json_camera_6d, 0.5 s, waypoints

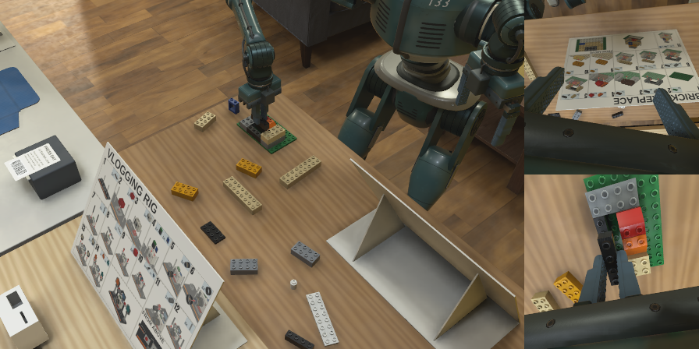R -6 -158 1591, 0 68 73, 79 -45 42, 14. L 409 -106 1081, 0 68 74, 33 69 -64, 110. Base. Camera 1144, 0 -68 -73
{"right": {"position": [-0.006, -0.158, 1.591], "rotation": [-0.615, -0.577, 0.537, 0.788, -0.452, 0.418], "gripper": 0.014}, "left": {"position": [0.409, -0.106, 1.081], "rotation": [0.945, -0.241, 0.221, 0.327, 0.695, -0.641], "gripper": 0.110}, "base": [0.000, 0.000, 0.000]}

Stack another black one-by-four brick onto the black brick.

{"right": {"position": [-0.019, -0.156, 1.602], "rotation": [-0.631, -0.571, 0.526, 0.776, -0.461, 0.430], "gripper": 0.008}, "left": {"position": [0.409, -0.105, 1.081], "rotation": [0.945, -0.241, 0.220, 0.327, 0.695, -0.641], "gripper": 0.110}, "base": [0.000, 0.000, 0.000]}
